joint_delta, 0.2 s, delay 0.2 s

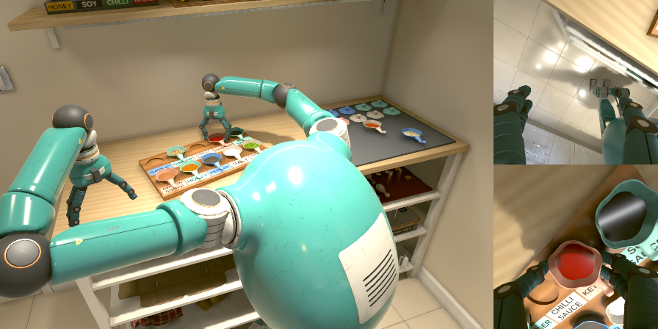R joints 107 55 -66 66 -89 97 -1, 629 -227 901, -2 1 -100, -81 -59 1, 70, tips 0 -47 146, 12 41 147, -12 40 147. L joints 120 115 -62 127 -58 105 -45, 323 359 1056, 1 0 -100, 0 -100 0, 126, tips 0 75 145, 12 -74 147, -12 -74 147. Torso joints 391. Base. Camera -373 512 1578, 62 -56 -56, -69 -72 -4

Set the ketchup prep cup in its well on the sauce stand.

R501500500500500501500508t500495500i500505500m500505500 B500500500
